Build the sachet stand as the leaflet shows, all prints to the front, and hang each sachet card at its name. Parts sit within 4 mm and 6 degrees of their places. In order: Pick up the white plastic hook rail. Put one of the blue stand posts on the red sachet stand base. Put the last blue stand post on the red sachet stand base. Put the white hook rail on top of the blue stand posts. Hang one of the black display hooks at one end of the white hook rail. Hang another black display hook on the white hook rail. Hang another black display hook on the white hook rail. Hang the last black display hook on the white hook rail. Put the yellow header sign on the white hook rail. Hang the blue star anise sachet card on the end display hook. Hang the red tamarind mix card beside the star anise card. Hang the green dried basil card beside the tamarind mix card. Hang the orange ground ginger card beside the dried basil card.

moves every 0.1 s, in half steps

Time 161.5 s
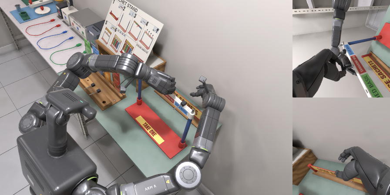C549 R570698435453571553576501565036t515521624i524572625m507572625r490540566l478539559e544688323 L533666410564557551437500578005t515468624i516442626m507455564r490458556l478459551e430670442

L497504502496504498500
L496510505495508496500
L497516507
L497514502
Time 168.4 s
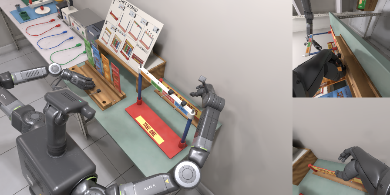C549 R569698435454571553576501565036t515521624i524572625m507572625r490540566l478539559e544688324 L430737478562557554435499576005t515469624i516441626m506456574r490460566l478461559e321699431

Li501508498
L500486497m500500497r500500497l501500497
L500468497i501508498m500500497r500500497
L505444494m500500497r500500497l500500498
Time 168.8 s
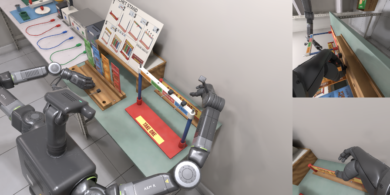C549 R569698435454571553576501565036t515521624i524572625m507572625r490540566l478539559e544688324 L430736478562557554435499576004t515468624i516441626m506456571r490460562l479461556e321699431

L516428488499502498500m500500497r500500497l500500498
L540420474496504498500
L567418460495508496500m500500497r500499497l500499498
L587416446495508496500
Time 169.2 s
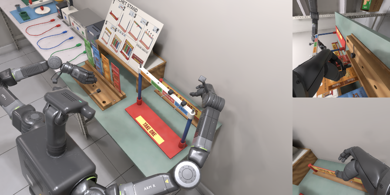C549 R569698435454571553576500565036t515521624i524572625m507572625r490540566l478539559e544688324 L437720474564558551437502577004t515468624i516441626m506456567r491460559l479460553e324701436

L593414442498508497500
L589410439498508497500m500500497r499499499l500499499
L588410441
L585410440499504498500e616508575
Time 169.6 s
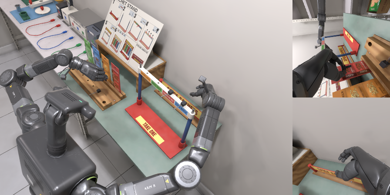C549 R569698435454571553576501565036t515521624i524572625m507572625r490540566l478539559e544688324 L455704463567557546441504581004t515468624i516441626m506456564r490459557l478459552e340707451

L588408438m500499499r500499499l500499499e626488568
L587410436
L587412436
L589414435502498499500
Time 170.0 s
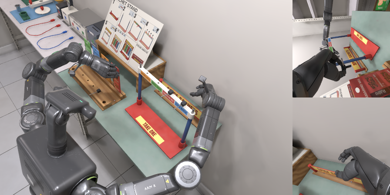C549 R570698435454571553576501565036t515521624i524572625m507572625r490540566l478539559e544688324 L472687451568558546442504581005t515468624i516441626m506455563r490458556l478458551e365702462

L593418437
L598422434503498500500e630428501
L600428434503496500500
L600436434503496500500
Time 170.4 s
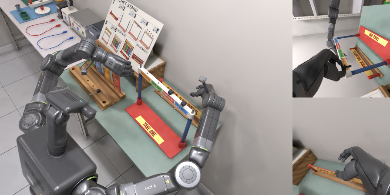C549 R570698435454571553576501565036t515521624i524572625m507572625r490540566l478539559e544688323 L488674441567558547441503580005t515468624i516441626m506455563r490458556l478458551e391689463

L602450436503496500500
L604464439503496500500
L600476444504496499500e597454456
L586490459503496500500
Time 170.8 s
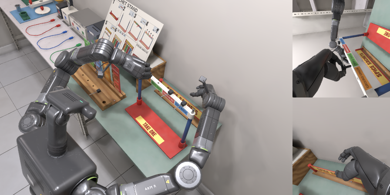C549 R570698435453571553576501565036t515521624i524572625m507572625r490540566l478539559e544688323 L511665427564558551438500578005t515468624i516441626m506455563r490458556l478458551e412678456

L564500479503498500500
L537506496
L513504505
L500500503
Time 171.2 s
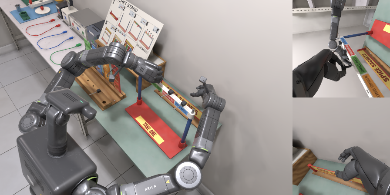C549 R570698435453571553576501565036t515521624i524572625m507572625r490540566l478539559e544688323 L521665425563557552437499578005t515468624i516441626m506455563r490458556l478458551e420676452

hold
hold
L495504503497504495500
L495512506494506495500
